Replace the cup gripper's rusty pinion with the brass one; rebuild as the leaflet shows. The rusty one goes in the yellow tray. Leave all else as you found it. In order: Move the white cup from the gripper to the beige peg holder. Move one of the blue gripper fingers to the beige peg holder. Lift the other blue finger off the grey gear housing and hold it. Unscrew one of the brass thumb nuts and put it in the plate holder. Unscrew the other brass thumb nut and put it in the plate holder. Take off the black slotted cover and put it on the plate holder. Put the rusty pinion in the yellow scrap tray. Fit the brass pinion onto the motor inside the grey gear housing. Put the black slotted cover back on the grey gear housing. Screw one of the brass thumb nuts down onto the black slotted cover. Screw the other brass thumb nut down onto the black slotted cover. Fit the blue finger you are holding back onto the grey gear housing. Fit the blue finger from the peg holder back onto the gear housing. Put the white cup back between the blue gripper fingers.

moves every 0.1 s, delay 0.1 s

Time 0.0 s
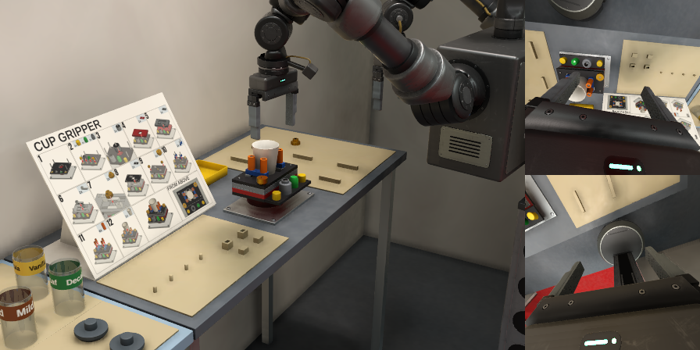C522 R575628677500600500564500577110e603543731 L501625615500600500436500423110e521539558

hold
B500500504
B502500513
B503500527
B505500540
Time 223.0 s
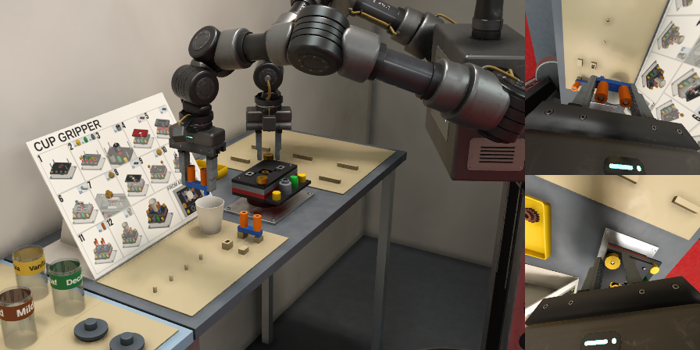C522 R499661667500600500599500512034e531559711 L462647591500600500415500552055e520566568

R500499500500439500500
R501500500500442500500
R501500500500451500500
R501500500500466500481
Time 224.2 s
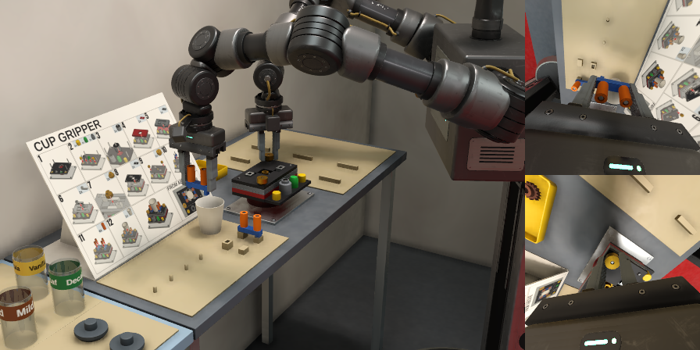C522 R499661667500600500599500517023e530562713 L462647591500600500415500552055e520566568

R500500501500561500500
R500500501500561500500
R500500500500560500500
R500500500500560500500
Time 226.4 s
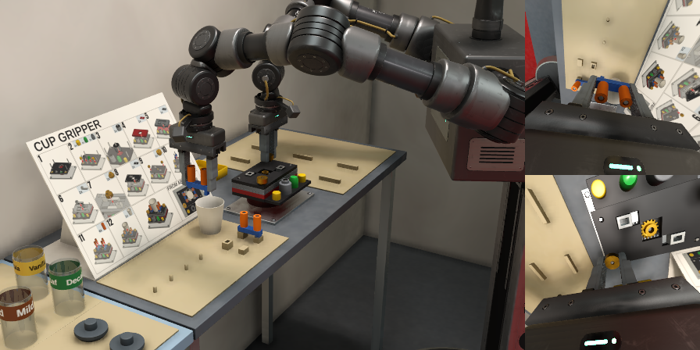C522 R499661667500600500446500416027e528571718 L462647591500600500415500552055e520566568

hold
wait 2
L502499503
L505499508
R500496500 L510500516
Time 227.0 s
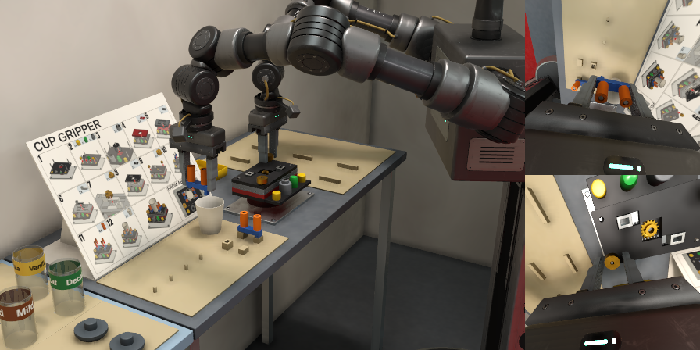C522 R499661667500600500446500416035e528571718 L462647591500600500415500552055e520566568

R501490500 L516500526
R501481501 L522500535
R502472503500500500540e509478502 L527500542
R506470510500500500540e512474508 L531500546
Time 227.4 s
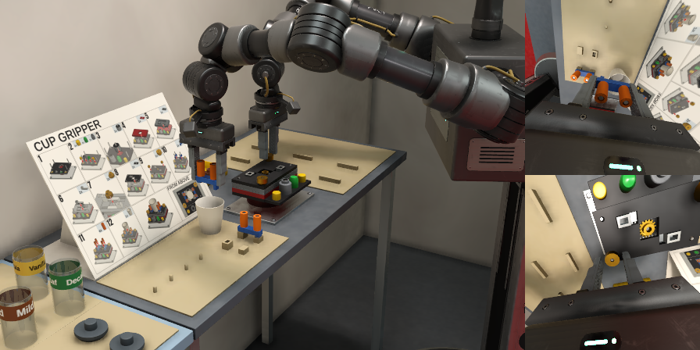C522 R499658667500600500446500416035e529569718 L467647600500600500415500552055e521564569

R511475519500500500540e514478519 L531500547
R518483531500500500540e515486533 L530500548
R523489541500500500528e518490543 L530500549
R526492547e522490547 L530500548
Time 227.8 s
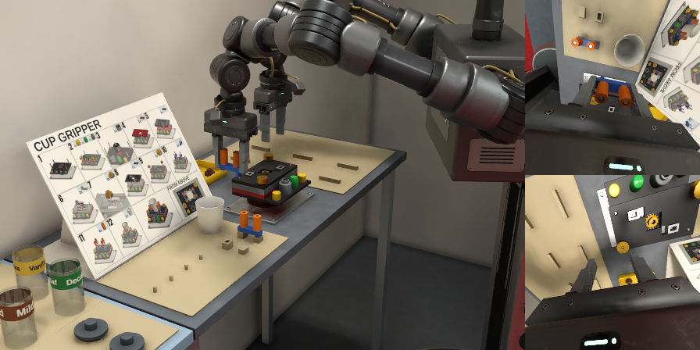C522 R503648674500600500446500416066e534560725 L479647619500600500415500552055e522563575

R527493550e528485545 L531500548
R528492549e531486544 L530500547
R529492548e533491545 L530501547
R526493544e530497541 L528502544
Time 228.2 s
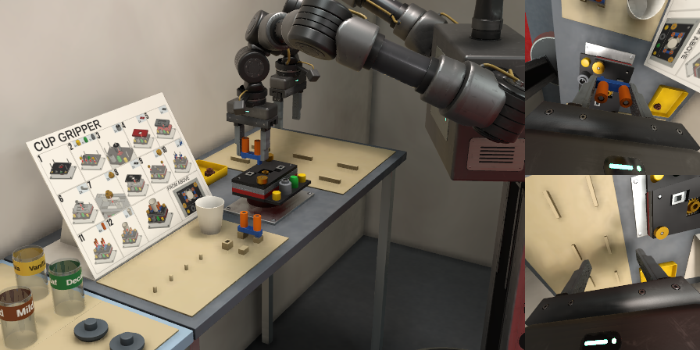C522 R514645693499600500446500416080e544555743 L491648638500600500415500552055e523563587

R523495540e528500535 L526505542
R516496530 L520511531
R511497518 L512518519
R505498508 L505520508
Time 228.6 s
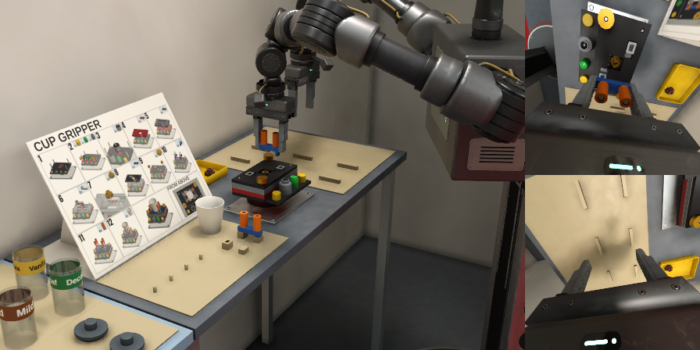C522 R523643709499600500446499416080e555555758 L501650654500600499415500552055e525565599

L501517501
L500511499
hold
R501499500
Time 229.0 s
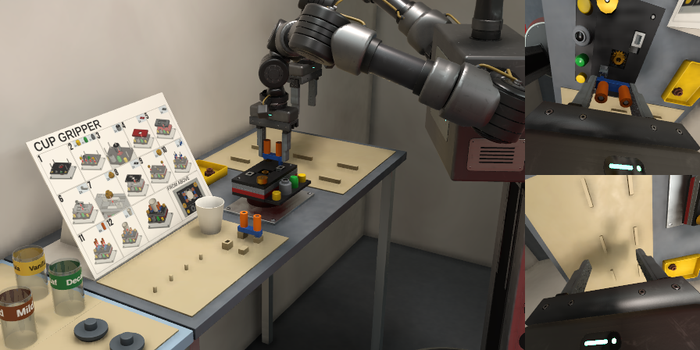C522 R524642711500600500446500416080e557555760 L502657656500600500415500552055e524570601

hold
hold
R500500500
hold
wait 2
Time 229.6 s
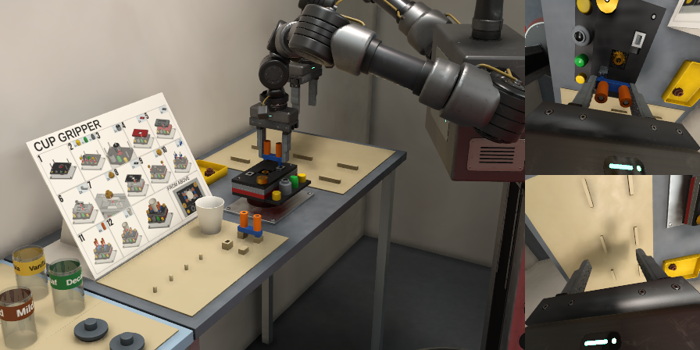C522 R524642711500600500446500416080e557555760 L502657656500600500415500552055e524570601

hold
L500501499
L500502499
L500504500
L500504500
L501505500
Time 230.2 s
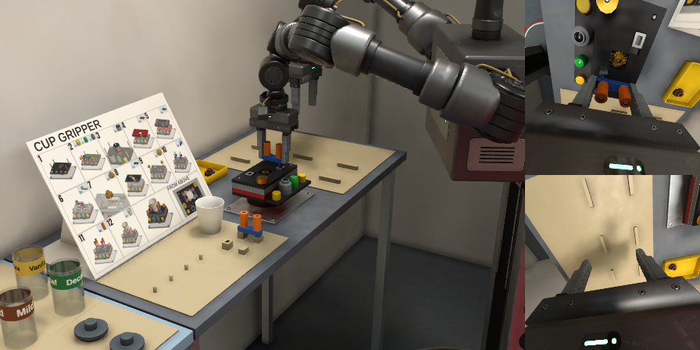C522 R524642711500600500446500416080e557555760 L502658656500600500415500552055e523571601

L501505500
L500505500
L500505500
L500505500
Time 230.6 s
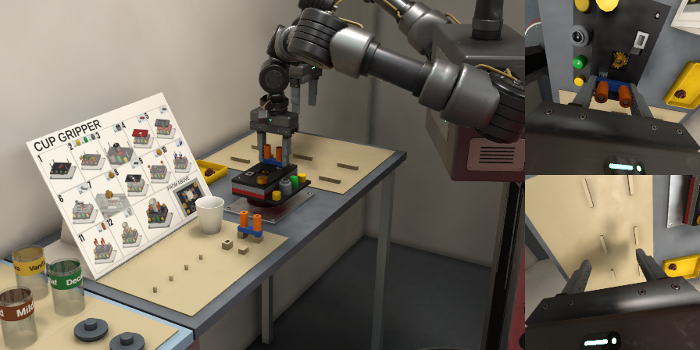C522 R524642711500600500446500416080e557555760 L502660656500600500415500552055e523572601

hold
hold
L500500500
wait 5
L500500500500500500515
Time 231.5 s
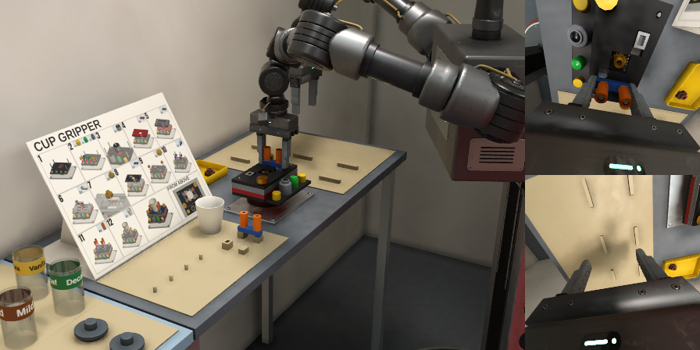C522 R524642711500600500446500416080e557555760 L502661656500600500415500552055e523573601

hold
hold
hold
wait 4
L500496500
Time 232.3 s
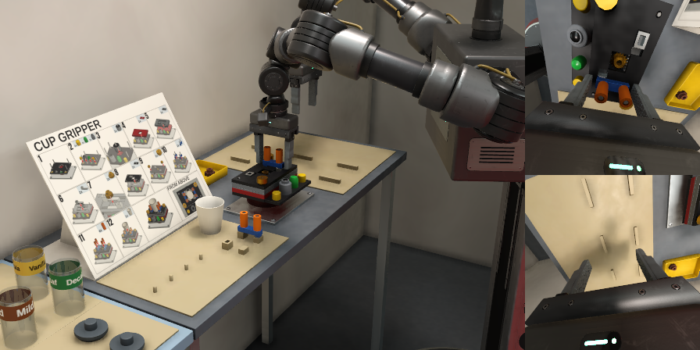C522 R524642711500600500446500416080e557555760 L502661656500600500415500552070e523573601

L500491500
L500481500
L500470499e509475498
L500463496e512468496
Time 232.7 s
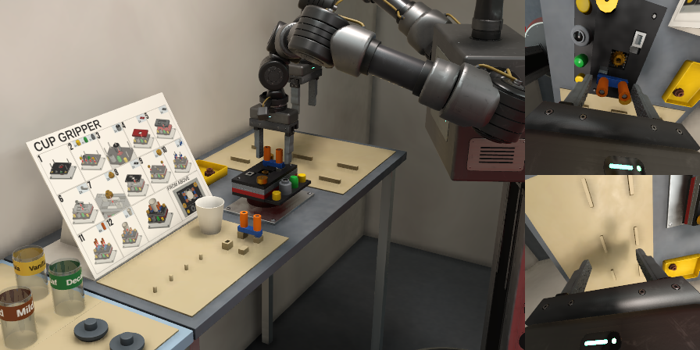C522 R524642711500600500446500416080e557555760 L502656656500600500415500552070e524570601

L498464490e510470491
L495475479500500500503
L491490467
L489505456
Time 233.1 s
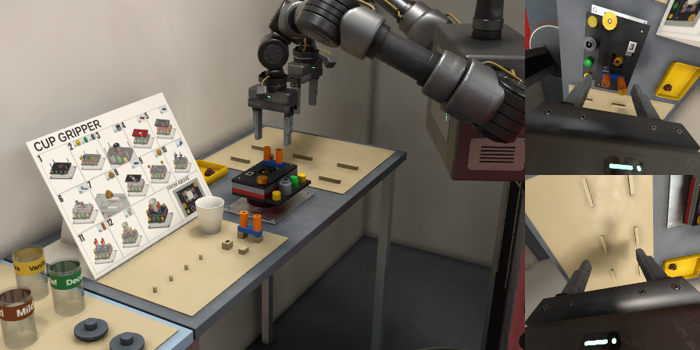C522 R524642712500600500446500416080e557555760 L501644651500600500415500552070e527559597

L487513449
L487517446
L487518445e493507454
L487517445e496506455
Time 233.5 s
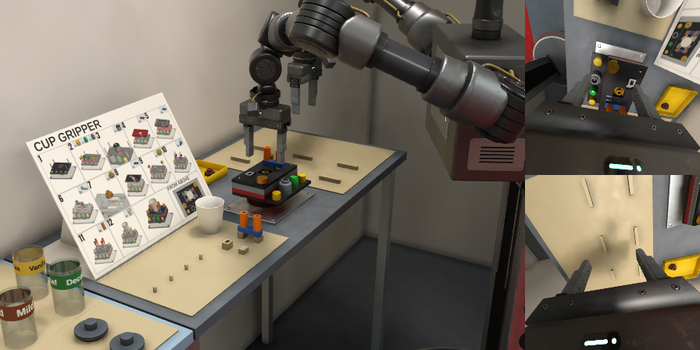C522 R524642711500600500446500416080e557555760 L496649631500600500415500552073e523561580

L487517446e498507457
L487518447e499509458
L487519447
L489522456
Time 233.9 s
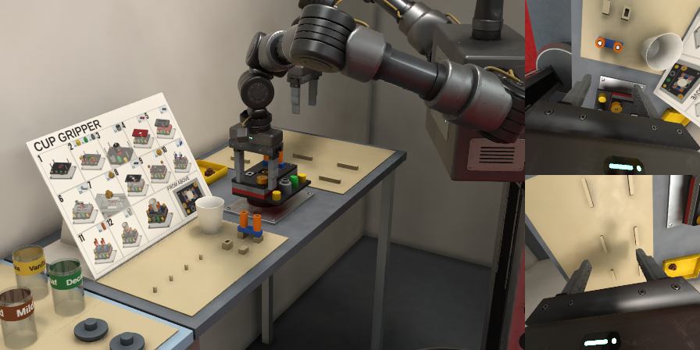C522 R524642711500600500446500416080e557555760 L491656609500600500415500552073e522564562

L492526469
L496526484
L499520494
L500512499
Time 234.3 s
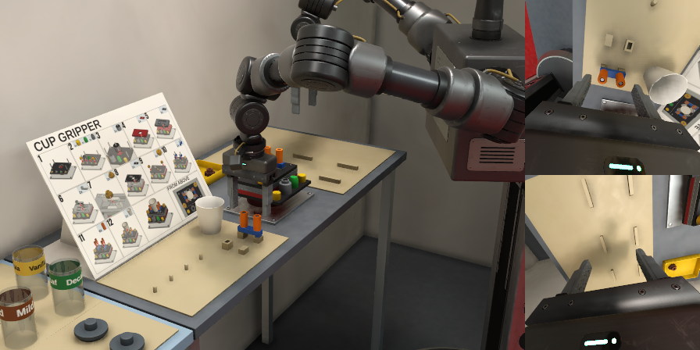C522 R524642711500600500446500416080e557555760 L488667598500600500415500552073e521571552

L500505500
hold
hold
hold
hold
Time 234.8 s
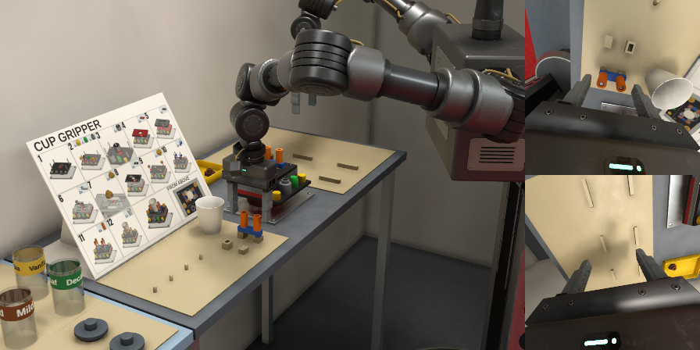C522 R524642711500600500446500416080e557555760 L488668598500600500415500552073e520572552

L501504500
L501509500
L500517500
L499521500
L500519500
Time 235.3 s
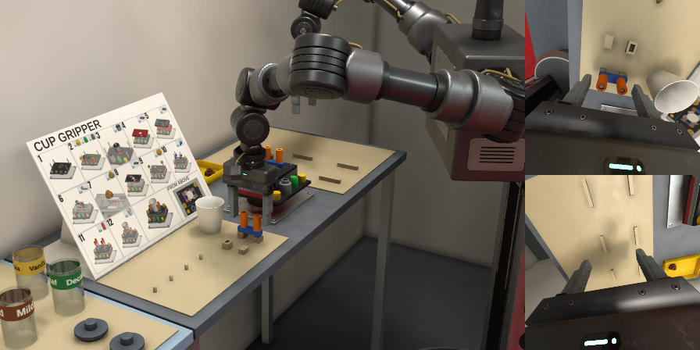C522 R524642711500600500446500416080e557555760 L488671598500600500415500552073e519575553

L500514500
hold
hold
L500500500
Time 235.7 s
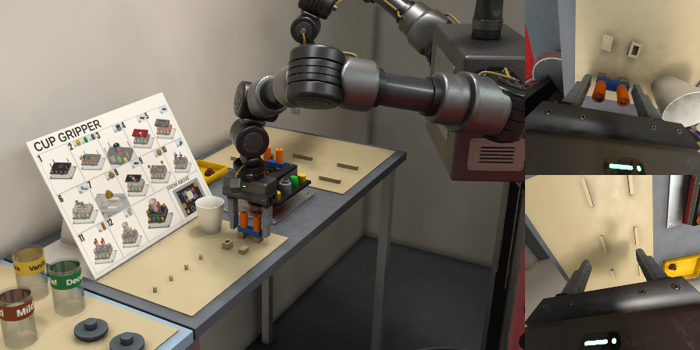C522 R524642711500600500446500416080e557555760 L488677598500600500415500552073e518579553

L500500500500500500476
hold
hold
hold
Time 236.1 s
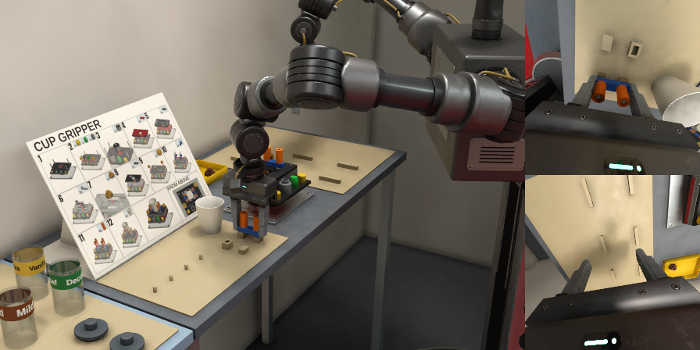C522 R524642711500600500446500416080e557555760 L488677598500600500415500552055e518579553

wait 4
L500495500
L500490500e503489499
L500483500
L501477502
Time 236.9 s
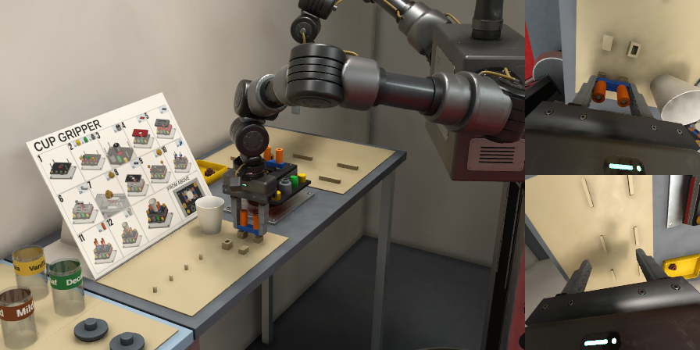C522 R524642711500600500446500416080e557555760 L488676598500600500415500552055e519577553

L501470508
L502466517
L503468530
L504473542
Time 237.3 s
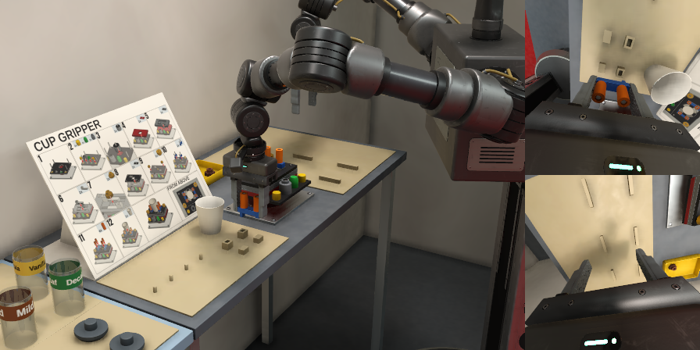C522 R524642711500600500446500416080e557555760 L489663602500600500415500552055e521568557

L505479549
L505481551e502489544
L505482551e504490544
L505483549e505492544
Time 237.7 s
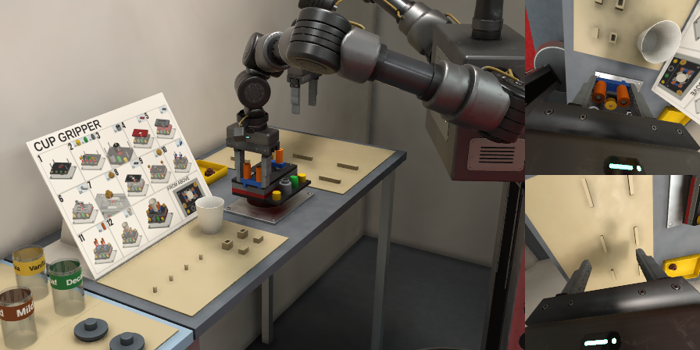C522 R524642711500600500446500416080e557555760 L490655619500600500415500552055e521565569

L505487545e505496540
L504494538e504500534
L502505526e501507524
L501514514e498511513
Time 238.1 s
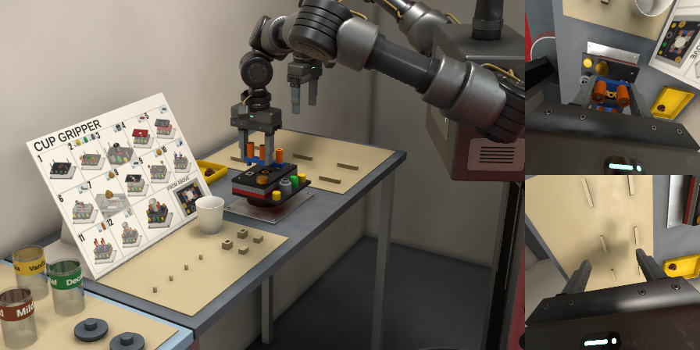C522 R524642711500600500446500416080e557555760 L492650637500600500415500552055e523563586

L501517505e497511505
L500514501
hold
L500502500
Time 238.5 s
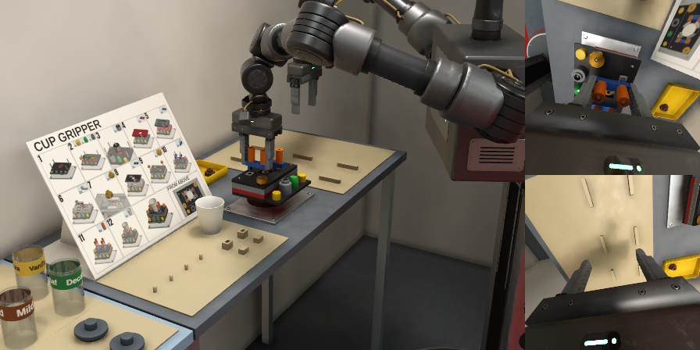C522 R524642711500600500446500416080e557555760 L492656641500600500415500552055e522567590

L501500500
hold
hold
hold
hold
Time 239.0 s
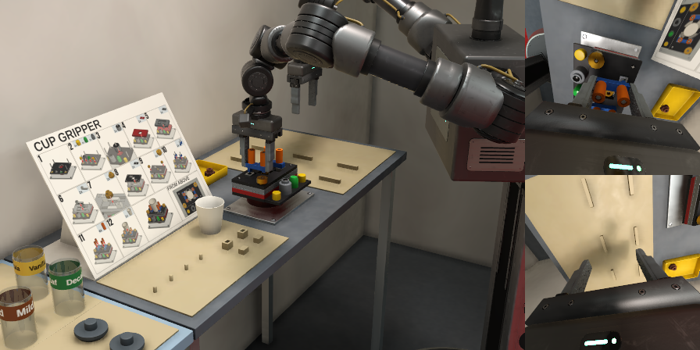C522 R524642711500600500446500416080e557555760 L492657641500600500415500552055e521568589

hold
L500500499
L499502499
L500504499
L500505499
L500504500
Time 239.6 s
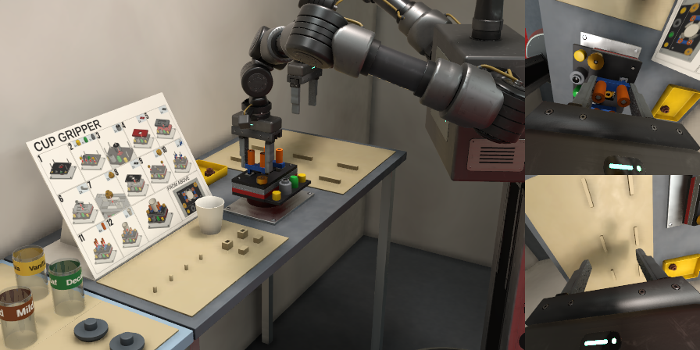C522 R524642711500600500446500416080e557555760 L492657641500600500415500552055e521568589

L500504500
L500505500
L500505500
L500505500
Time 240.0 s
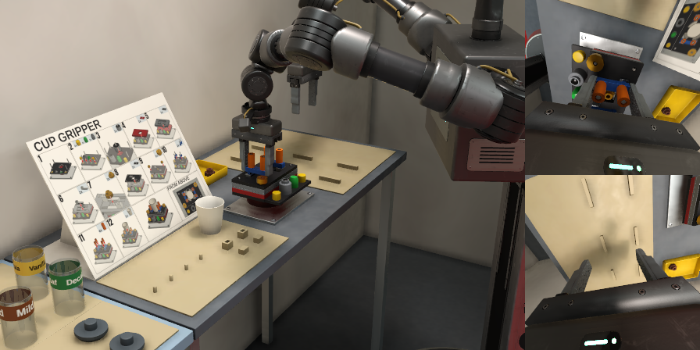C522 R524642711500600500446500416080e557555760 L492659641500600500415500552055e521570589

hold
hold
hold
L500501500500500500515
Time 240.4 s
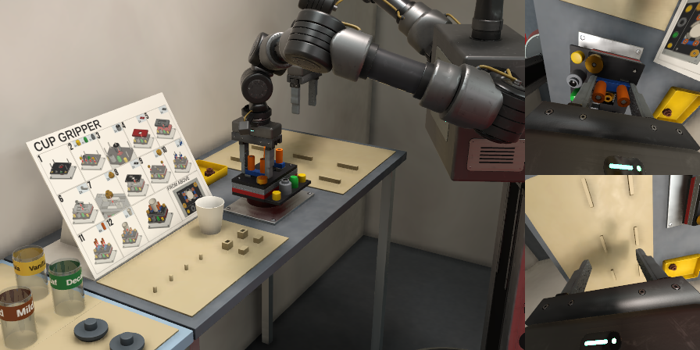C522 R524642711500600500446500416080e557555760 L492661641500600500415500552055e520571589

hold
hold
hold
L501499500
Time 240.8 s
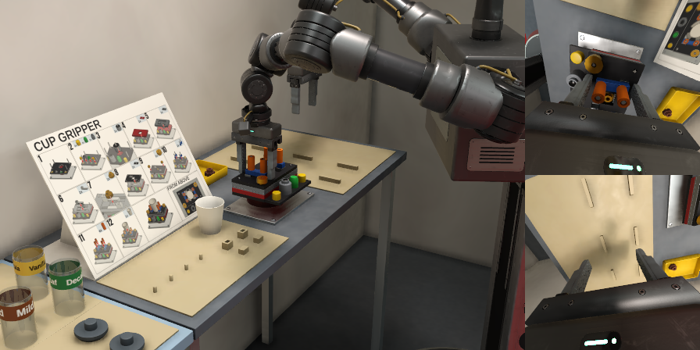C522 R524642711500600500446500416080e557555760 L492661641500600500415500552070e520571590

hold
hold
hold
L500497500
L500492500
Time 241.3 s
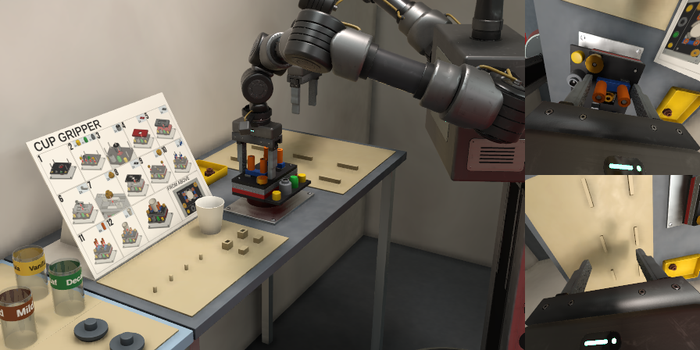C522 R524642711500600500446500416080e557555760 L492661641500600500415500552070e520571589

L500482500
L500471499
L499461498
L497457496
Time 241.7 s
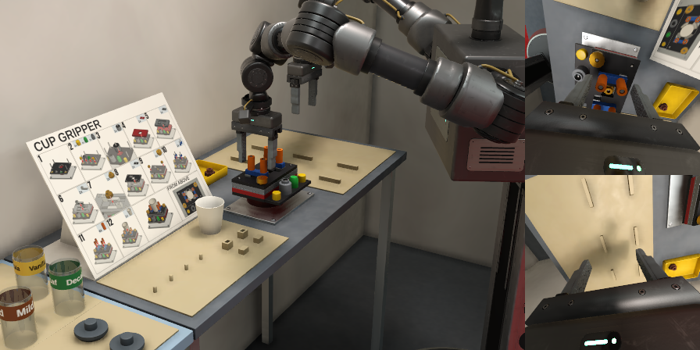C522 R524642711500600500446500416080e557555760 L492650640500600500415500552070e523564589

L492461490500500499514
L485474482
L477489472e502492488
L469500463500500500500
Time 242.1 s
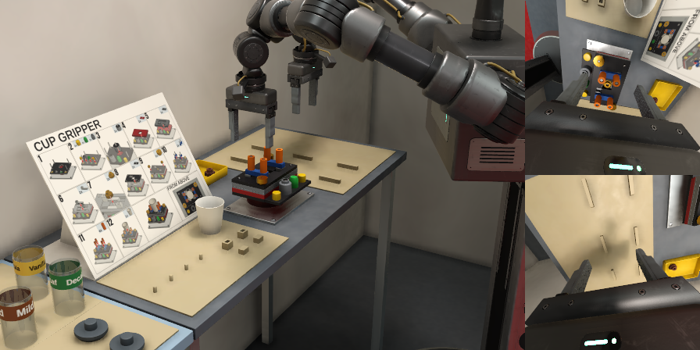C522 R524642712500600500446500416080e557555760 L488639636501600500415501552084e525558587

L465506458
L464509457
L466512460
L469516463
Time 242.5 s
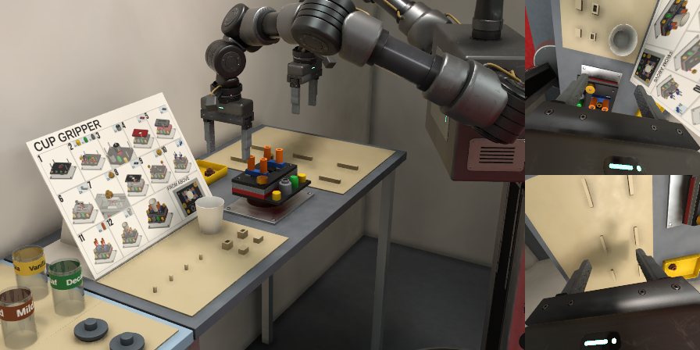C522 R524642711500600500446500416080e557555760 L474642619501600500415501552084e524560582

L476523471
L485529482
L493530492
L498523497
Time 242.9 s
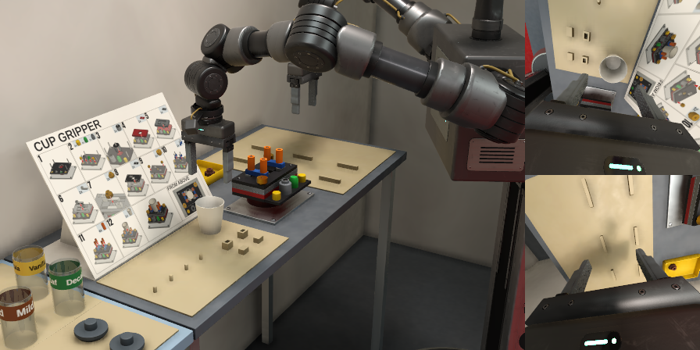C522 R524642711500600500446500416080e557555760 L466651609501600500415501552084e520567579

L500513500
hold
L500501500
hold
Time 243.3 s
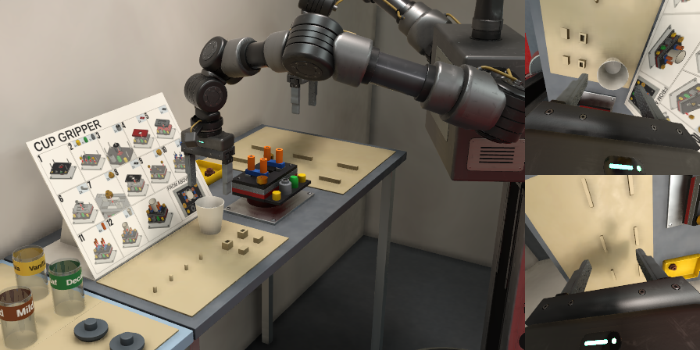C522 R524642711500600500446500416080e557555760 L466656609501600500415500552084e519571578

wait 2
L500505500
L500512499
L500523499
L500530500
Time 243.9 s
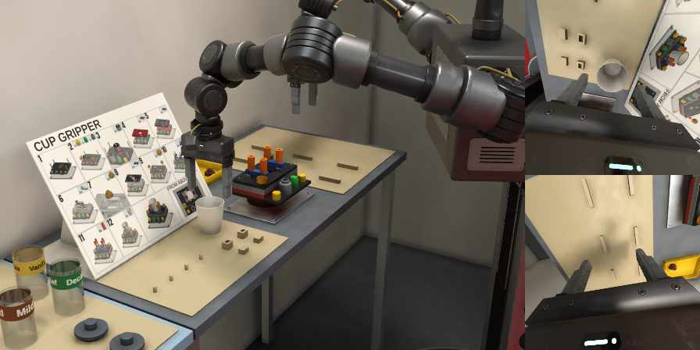C522 R524642711500600500446500416080e557555760 L466659609500600500415500552084e518572578

L500527500
L500518500
L501509500
hold
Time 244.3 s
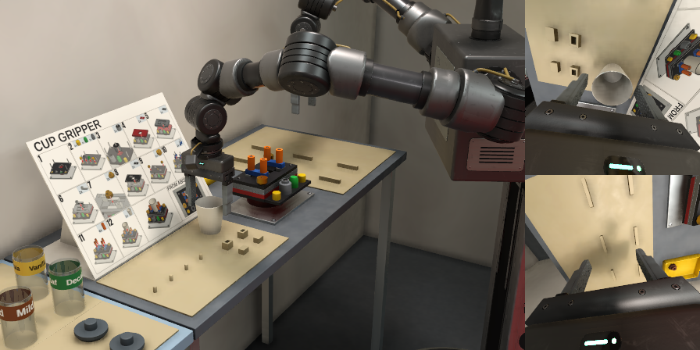C522 R524642711500600500446500416080e557555760 L466669609501600500415501552084e517579577

hold
hold
L499500500500500500478
hold
hold
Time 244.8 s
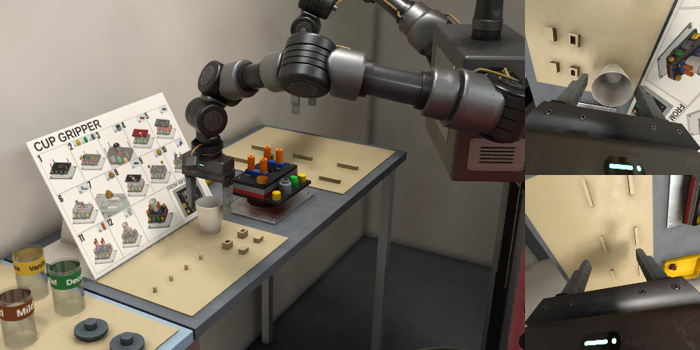C522 R524642711500600500446500416080e557555760 L466669609501600500415501552082e516580577

hold
hold
hold
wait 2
L500494500
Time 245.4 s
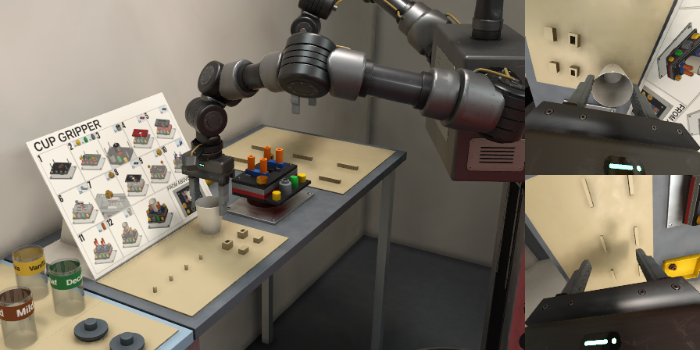C522 R524642711500600500446500416080e557555760 L466669609501600500415501552063e516579577

L501486500
L501473501
L504463504
L510455513
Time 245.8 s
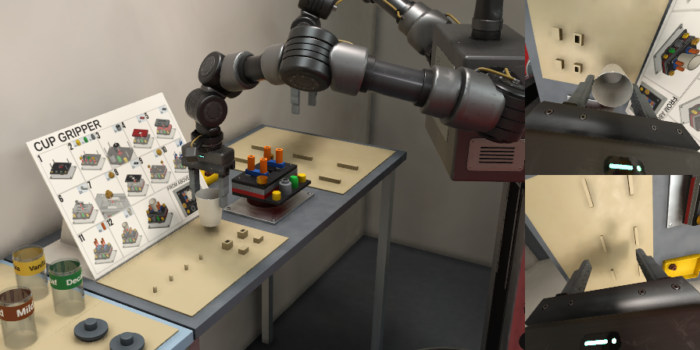C522 R524642711500600500446500416080e557555760 L466660609500600500415500552063e518574577

L519455522500500500500
L526460531
L530466537
L533469540e514474518
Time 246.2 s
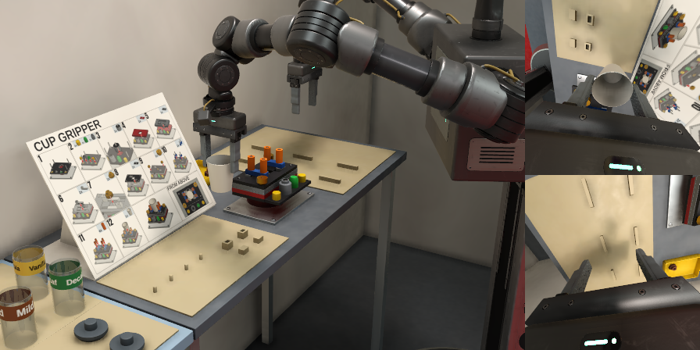C522 R524642711500600500446500416080e557555760 L475644621500600500415500552063e522563581

L533471540e515474520
L533470540e516476522
L532471539e518476524
L530475536e518479524
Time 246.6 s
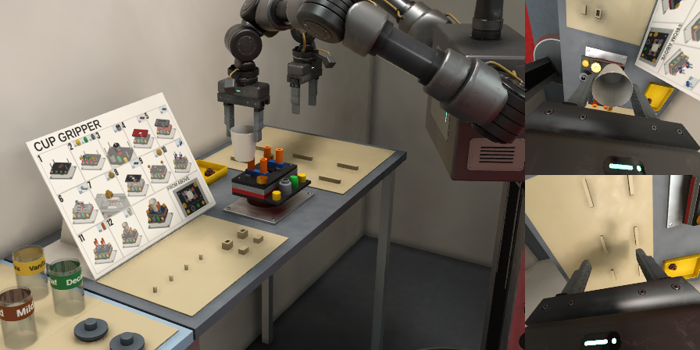C522 R524642711500600500446500416080e557555760 L486633635500600500415500552063e527555587

L527482533
L521497525
L514514517
L507532508
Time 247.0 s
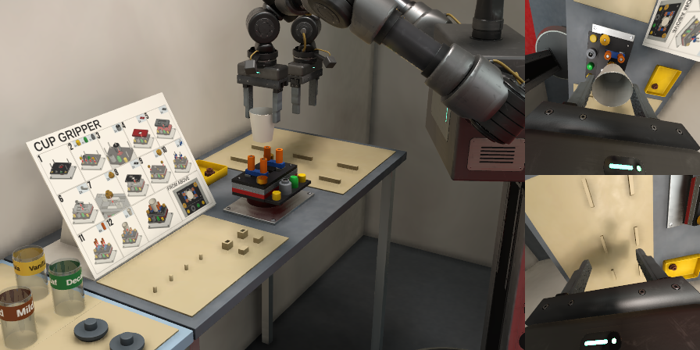C522 R524642712500600500446500416080e557555760 L496629647500600500415500552063e532549595

L502543503
L500541501
L500532500
L501521500
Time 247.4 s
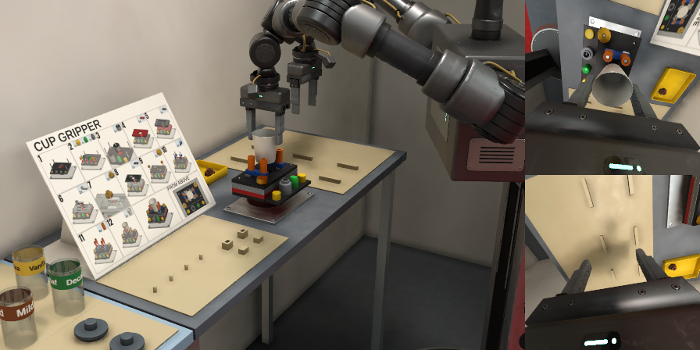C522 R524642711500600500446500416080e557555760 L497644648501600500415500552063e527558595

L501512500
L500508500
L500506499
hold
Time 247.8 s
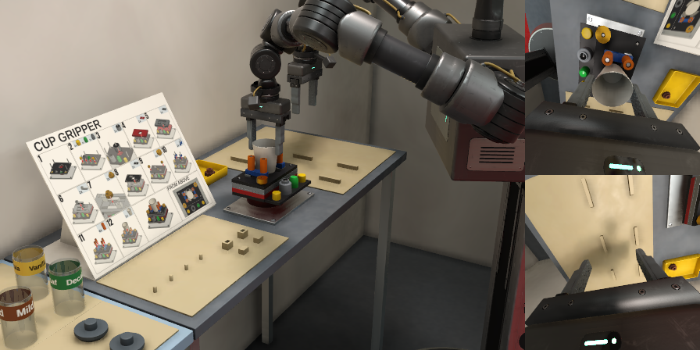C522 R524642711500600500446500416080e557555760 L497649648500600500415500552063e525562595

L500501500
hold
hold
hold
L500500500500500500519
